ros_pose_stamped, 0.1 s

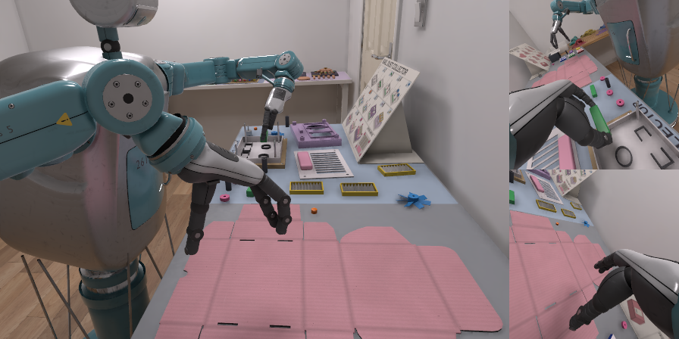R 429 -338 167, 0 0 -100, 87 50 0, 96, tips 15 -12 123, 21 106 124, 4 106 125. L 406 296 108, -34 -1 -94, -2 100 0, 41, tips 15 -8 125, 15 -83 125, 6 -45 62. Base. Camera 513 -720 418, -13 91 -39, 99 11 -6
right_pose: {position: {x: 0.4292, y: -0.3385, z: 0.1667}, orientation: {x: -0.501, y: -0.866, z: -0.001, w: 0.002}}
right_gripper: {position: 0.0960}
right_thumb: {thumb_x: 0.0150, thumb_y: -0.0120, thumb_z: 0.1231}
right_index: {index_x: 0.0212, index_y: 0.1056, index_z: 0.1243}
right_middle: {middle_x: 0.0041, middle_y: 0.1063, middle_z: 0.1253}
left_pose: {position: {x: 0.4056, y: 0.2961, z: 0.1080}, orientation: {x: 0.009, y: -0.985, z: 0.003, w: 0.172}}
left_gripper: {position: 0.0409}
left_thumb: {thumb_x: 0.0148, thumb_y: -0.0081, thumb_z: 0.1246}
left_index: {index_x: 0.0147, index_y: -0.0831, index_z: 0.1253}
left_middle: {middle_x: 0.0062, middle_y: -0.0448, middle_z: 0.0625}
base: {forward: 0.0000, left: 0.0000, turn_left: 0.000}

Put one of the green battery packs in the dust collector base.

right_pose: {position: {x: 0.4292, y: -0.3384, z: 0.1668}, orientation: {x: -0.501, y: -0.866, z: -0.001, w: 0.001}}
left_pose: {position: {x: 0.3820, y: 0.3400, z: 0.0907}, orientation: {x: 0.006, y: -0.985, z: 0.002, w: 0.173}}
left_gripper: {position: 0.0255}
left_thumb: {thumb_x: 0.0156, thumb_y: -0.0290, thumb_z: 0.1225}
left_index: {index_x: 0.0165, index_y: -0.0624, index_z: 0.1225}
left_middle: {middle_x: 0.0062, middle_y: -0.0448, middle_z: 0.0623}
base: {forward: -0.0001, left: 0.0000, turn_left: 0.000}
